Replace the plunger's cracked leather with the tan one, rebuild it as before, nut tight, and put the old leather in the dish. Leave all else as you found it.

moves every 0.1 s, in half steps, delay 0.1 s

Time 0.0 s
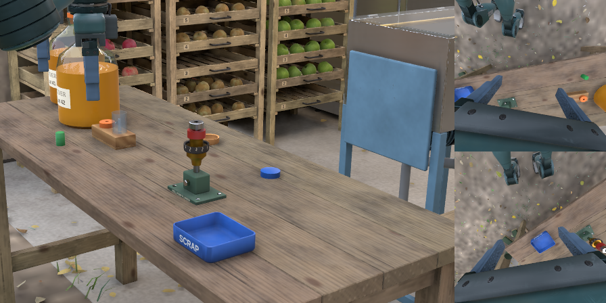C519 R442581556499600500478500598110e436537481 L400590645499600500478500598110e335551679

hold
B503502497
B511508488
B522515476
B533522464
B541527456
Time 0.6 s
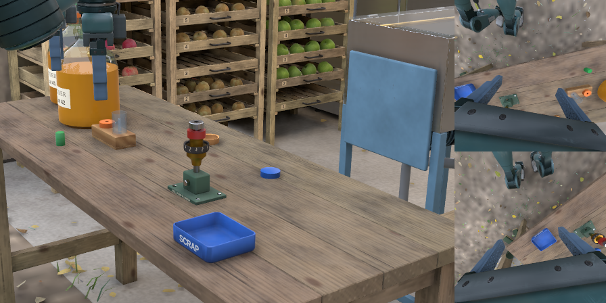C519 R449581556500600500484500599110e438537483 L413590649500600500485500599110e350551686

B546530451
B547531450
B545529452
B540526457
B532521465
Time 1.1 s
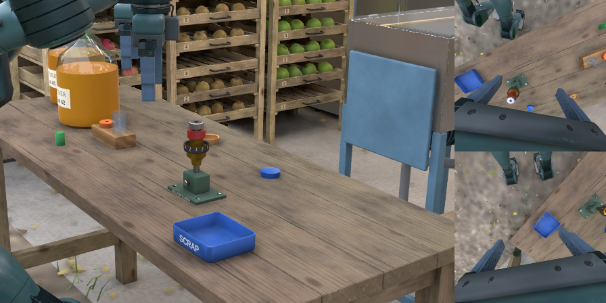C519 R469581557499600500501500600110e445537485 L449590653499600500501500600110e388551699

B522514476
B511507488
hold
hold
hold
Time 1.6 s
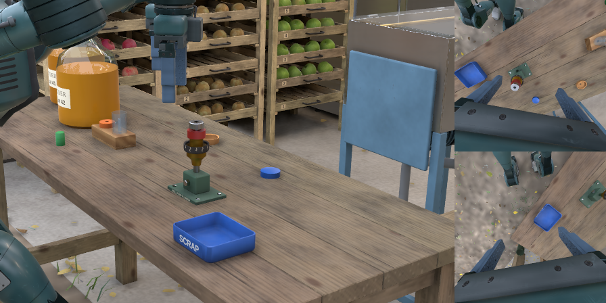C519 R476581555499600500507500600110e449537486 L462590653499600500507500600110e409551704

hold
hold
hold
R490500484 L511504494500514500493
R482500463 L525508487498530499485
R470500440 L529510482500536497500e523488491
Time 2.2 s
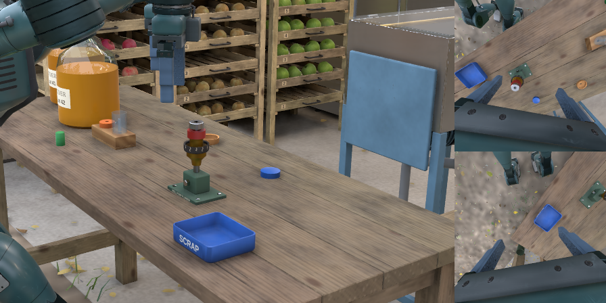C519 R475581554499600500506500600110e448537484 L462591653499600500511500599107e409550703

R461500426 L529510482501536498490e528488490
R456500417 L527512484500538500500e530488487
R457500415 L530510484500538500492e527484487
R457500418 L530510484500536500500e525482487
R461500426 L527510484500536500492e526482485
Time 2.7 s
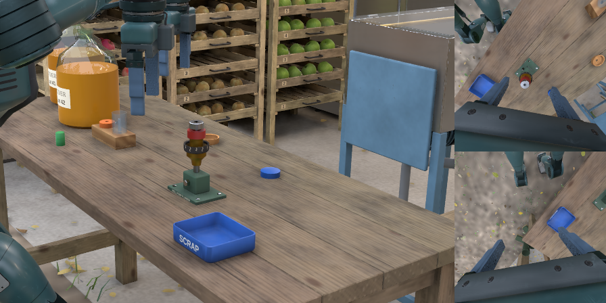C519 R466581535500600500507500600110e437540466 L470594648500600500544500590080e416547700

R469500444500500500500 L527512484500536500500
R480500462 L529512485498536499493
R490500481 L529512485498536499500
L525514487501536498494
L522518487501536498500
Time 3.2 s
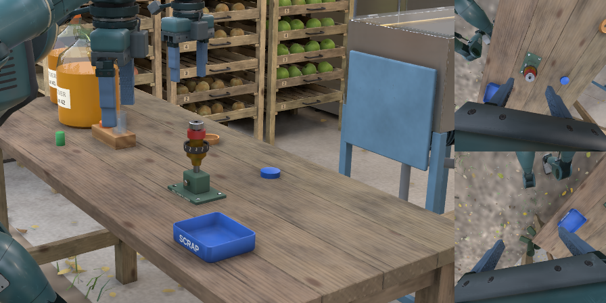C519 R459581521500600500507500600110e427543455 L478597644500600500571500570065e423543697

L516526490500534500500
L511538494500530500500
L507548498500528500497e507508498
L503546500500524500500
L500536500500520500500
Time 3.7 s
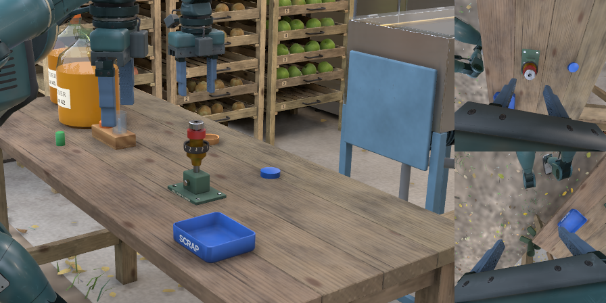C519 R459581521500600500507500600110e427543455 L481605642500600500589500546056e428544694

L500522500
L500508500
L500502500498500499500
hold
L500500500500500500500
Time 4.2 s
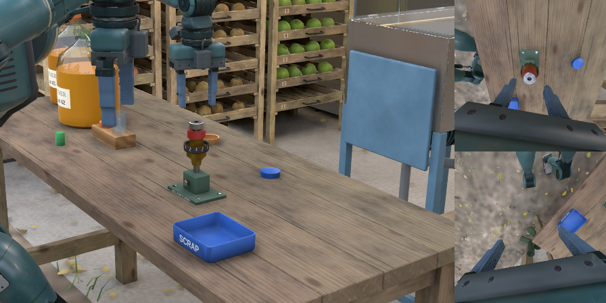C519 R459581521500600500507500600110e427543455 L482610642500600500593500537056e428546695

hold
hold
L498518499500510500495
L498538499500520500488
L497548500500526500500
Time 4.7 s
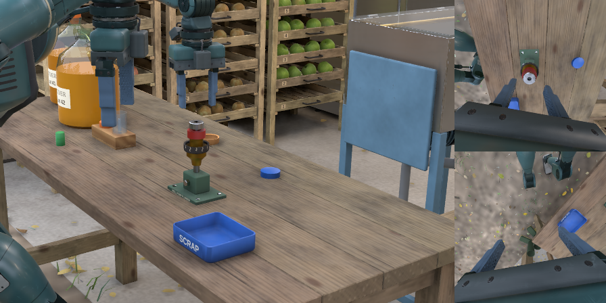C519 R459581521500600500507500600110e427543455 L481612642500600500594500535053e429546695

L497546500500526500500
L498538499501518498500
L498526499501508498500
L500512500500504500500
hold
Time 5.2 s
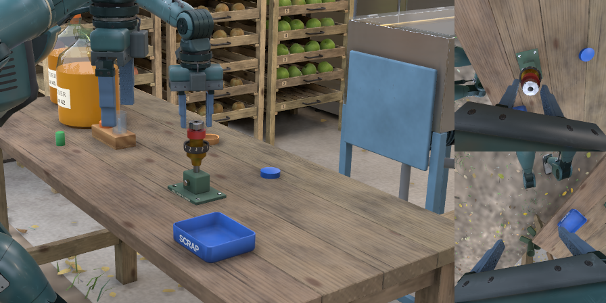C519 R459581521500600500507500600110e427543455 L481622641500600500598500517044e430550695

hold
L500500500500498500460
L500500500500498500460
L500500500500500500460
L500500500500500500467
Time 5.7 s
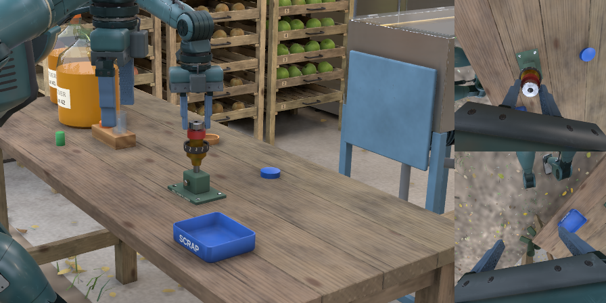C519 R459581521500600500507500600110e427543455 L481623642500600500598500517033e430550695

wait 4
L498500499
hold
hold
L498500499500458500500
L498500499500416500500e499514504
L498500499500398500500
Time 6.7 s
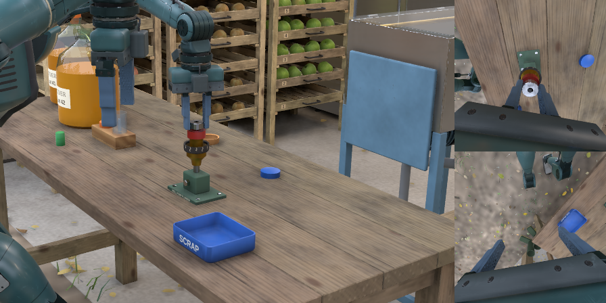C519 R459581522500600500507500600110e427543455 L481623642500600500593500537031e430550695

L498500499500396500500
L498500499497396500500
L498500499497394500500e498494499
L498500499499396502500
L498500499499396502500
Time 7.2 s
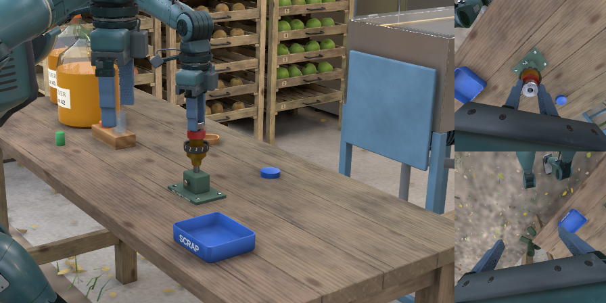C519 R459581521500600500507500600110e427544455 L481623642500600500524499597031e430552695

L498500499499396502500
L498500499499396502500e500496500
L498500499497396500500
L498500499497396500500
L498500499497396500500e500500500
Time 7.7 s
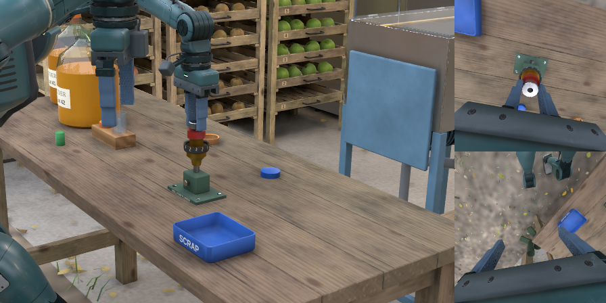C519 R459581522500600500507500600110e427543455 L481623642500600501435499576031e431551695

L498500499497396500500
L498500499497396500500e497494500
L498500499498396499500
L498500499498396499500
L498500499498402499500
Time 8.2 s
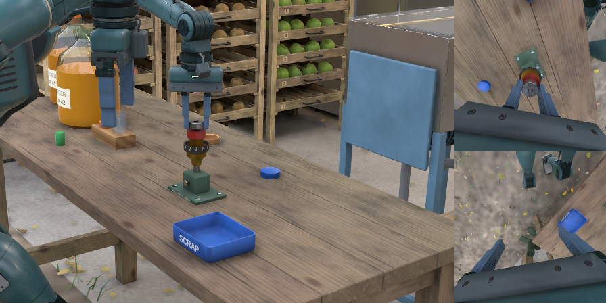C519 R459581521500600500507500600110e427543455 L481623641500600501400500491031e431550694

L498500499498438499500
hold
L498500499500496500500
hold
hold
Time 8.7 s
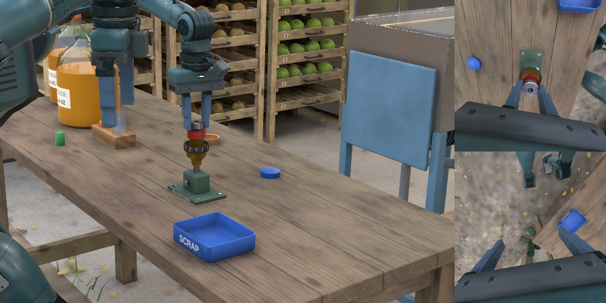C519 R459581522500600500507500600110e427543455 L481623641500600500411500455031e430550695

L497500500500502500512
hold
hold
hold
L503500500500508500500
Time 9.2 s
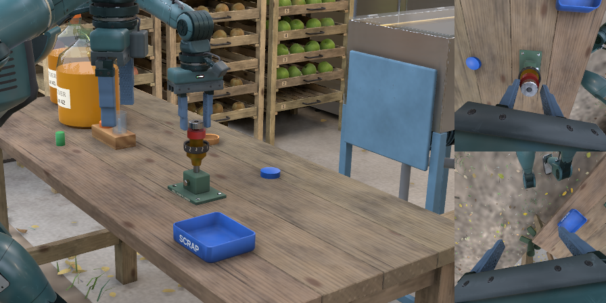C519 R459581521500600500507500600110e427543455 L481623641499600500411500455043e430551695

L501498498500546500500e500494500
L500500500500586500500
L500500500500606500500
L499502502500610500500e500504500
L500500500500612500500
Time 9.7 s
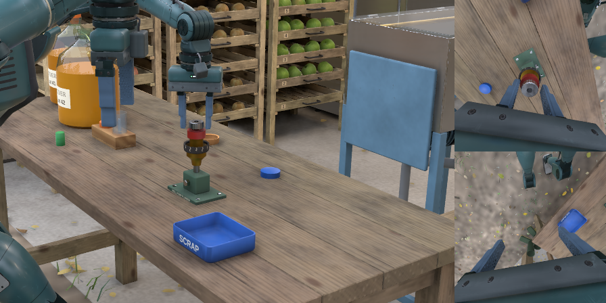C519 R459581522500600500507500600110e427543455 L481623641500600500401499516043e430551695

L500500500501612498500e500500500
L500500500501612498500
L500500500500612500500
L500500500500612500500e501502498
L500500500500612500500
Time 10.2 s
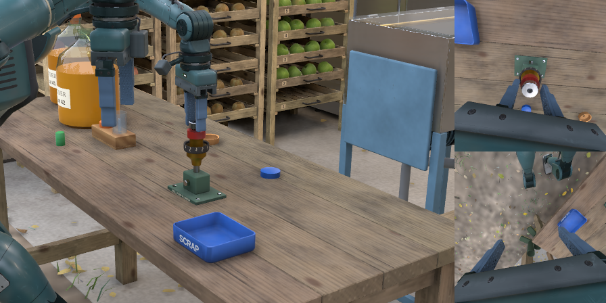C519 R459581522500600500507500600110e427543455 L481623641500600500463500593043e430552695

L500500500500612500500
L500500500500612500500e501502498
L500500500501612498500
L500500500501612498500
L500500500500612500500e501498498
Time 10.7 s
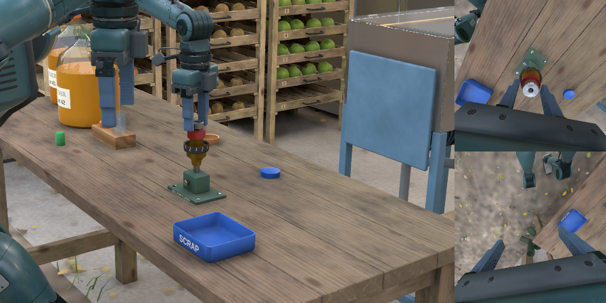C519 R459581521500600500507500600110e427543455 L481623641501600500560500580043e430552695

L500500500502612501500
L500498500501612498500
L500500500501612498500
L500500500500610500500e500498500
L500500500500610500500
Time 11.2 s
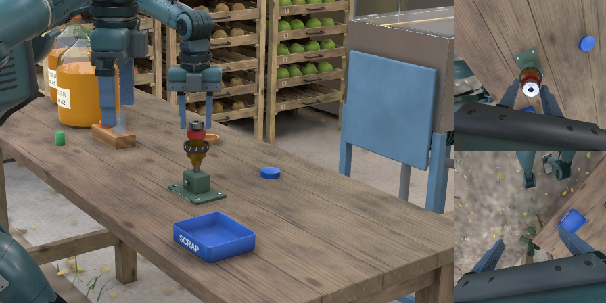C519 R459581522500600500507500600110e427543455 L481623641500600500599500490043e430553695

L500500500501612498500
L500502500501612498500
L500500500500612500500e501498498
L500500500500612500500
L500498500501612498500
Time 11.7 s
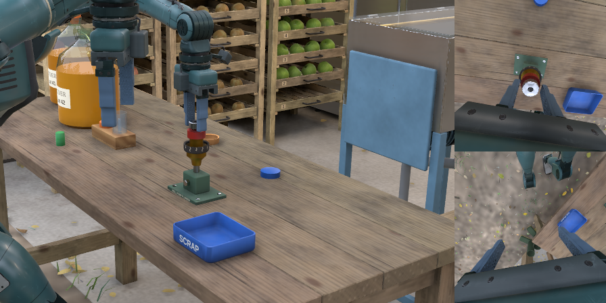C519 R459581522500600500507500600110e427543455 L481623641500600500543500410043e430553695

L499500502501612498500e501502498
L500500500500612500500
L500500500500596500460
L500500500500520500460
L500500500500438500460e503496497
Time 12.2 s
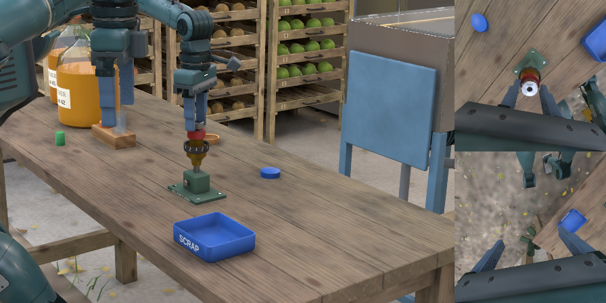C519 R459581521500600500507500600110e427543455 L481623641500600500455500411035e430554696

L498500499500398500500
L498500499500390500500
L498500499499388502500e501498498
L500500500499386502500
L500500500497388500500e498494499
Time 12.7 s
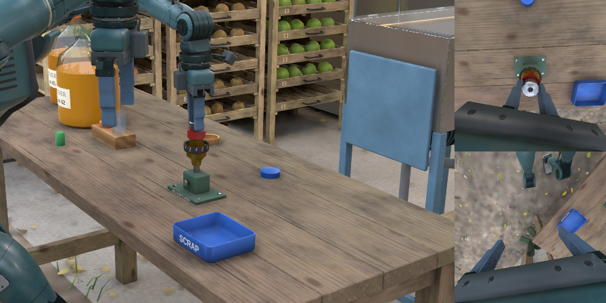C519 R459581521500600500507500600110e427543455 L481623641500600500544500410030e430553695

L500500500497388500500
L500500500497388500500
L500500500497388500500
L500500500497388500500e496494502
L497500500498388499500
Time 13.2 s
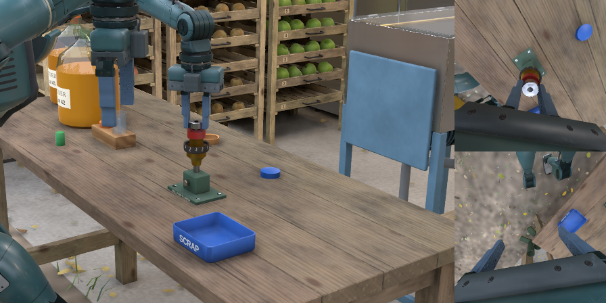C519 R459581521500600500507500600110e427543455 L481622641500600500600500492030e430553695

L497500500498388499500
L497500500498388499500
L497500500500388500500e500496500
L497500500500388500500
L497500500499388502500
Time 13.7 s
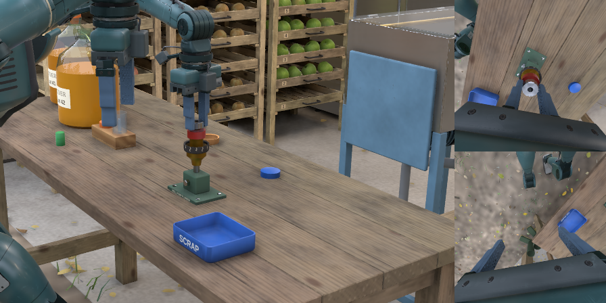C519 R459581522500600500507500600110e427543455 L481622641500600500558500581030e430552695

L497500500499388502500e496494502
L497500500497388500500
L496500499497390500500
L496500499497390500500e497494500
L496500499497388500500
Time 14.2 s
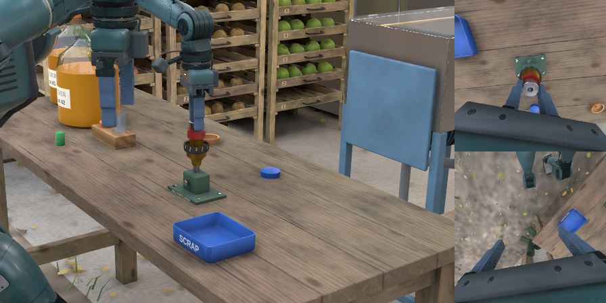C519 R459581522500600500507500600110e427544455 L481622642500600501461499592030e430551695

L497500497497388500500
L497500497497388500500
L497500497497388500500
L497500497497388500500e497494500
L497500497497390500500
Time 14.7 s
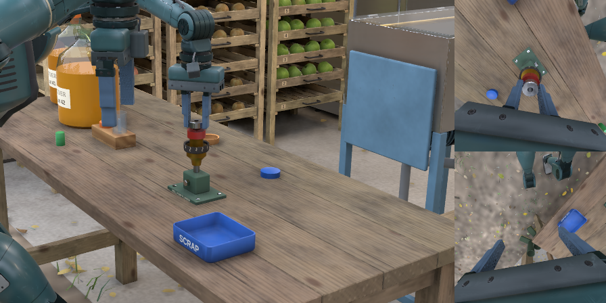C519 R459581522500600500507500600110e427544455 L481622642499600501401499514030e431551695

L497500497498396499500
L497500497498434499500
L498500499498476499500
L498500499498496499500
hold
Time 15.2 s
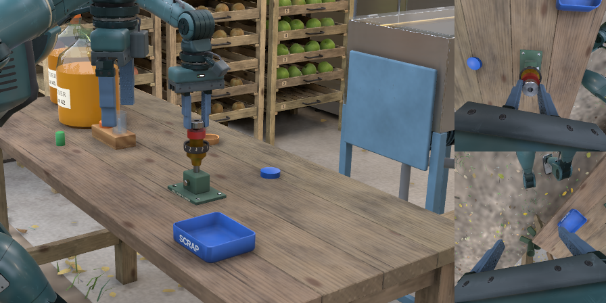C519 R459581521500600500507500600110e427544455 L481622642499600501410500456030e431550694

L498500499498500499513
hold
hold
hold
L501500498498508499500
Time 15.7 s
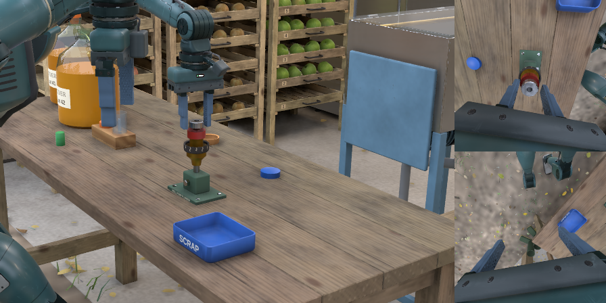C519 R459581521500600500507500600110e427544455 L481622642500600500410500455043e430550695

L501500498500546500500
L500500500500588500500e501498498
L500500500501608498500
L500500500501610498500
L499500502500612500500e500502500
